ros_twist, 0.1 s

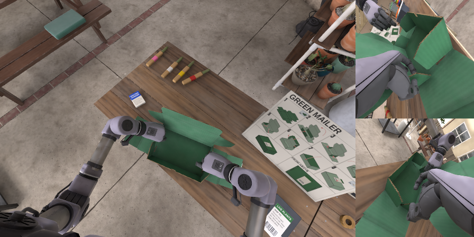R 321 -91 98, 26 -2 -97, 6 100 -1, 22, tips 15 21 109, 23 71 110, 5 43 74, -11 40 66, -27 38 60. L 400 166 37, 43 -5 -90, 10 99 -1, 0, tips 14 -36 108, 21 -49 109, 5 -46 61, -12 -43 56, -28 -40 51. Base. Camera 213 17 811, 35 11 -93, 31 -95 0

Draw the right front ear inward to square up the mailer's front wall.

right_twist: {linear: {x: -0.004, y: -0.015, z: -0.164}, angular: {x: 0.00, y: 0.00, z: 0.00}}
right_gripper: {position: 0.012}
right_thumb: {thumb_x: -0.010, thumb_y: -0.110, thumb_z: 0.038}
right_index: {index_x: 0.008, index_y: 0.098, index_z: 0.049}
right_middle: {middle_x: 0.000, middle_y: 0.000, middle_z: 0.040}
right_ring: {ring_x: 0.000, ring_y: 0.000, ring_z: 0.030}
right_little: {little_x: 0.000, little_y: 0.010, little_z: 0.020}
left_twist: {linear: {x: 0.000, y: 0.000, z: 0.000}, angular: {x: 0.00, y: 0.00, z: 0.00}}
left_gripper: {position: 0.000}
left_thumb: {thumb_x: 0.000, thumb_y: 0.000, thumb_z: 0.000}
left_index: {index_x: 0.000, index_y: 0.000, index_z: 0.000}
left_middle: {middle_x: 0.000, middle_y: 0.000, middle_z: 0.000}
left_ring: {ring_x: 0.000, ring_y: 0.000, ring_z: 0.000}
left_little: {little_x: 0.000, little_y: 0.000, little_z: 0.000}
cmd_vel: {linear: {x: 0.000, y: 0.000}, angular: {z: 0.00}}
